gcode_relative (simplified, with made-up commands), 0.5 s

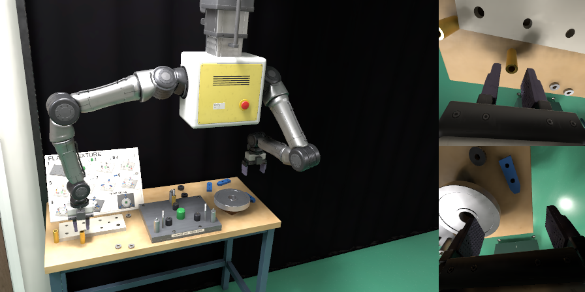R 120 -270 163, 0 0 -100, 0 -100 0, 94. L 16 572 70, 0 0 -100, 0 -100 0, 33. Base. Camera -1325 610 945, 84 -40 -37, -40 -91 7

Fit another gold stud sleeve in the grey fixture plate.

T2 G91 G1 X0.2 Y0.9 Z-28.0
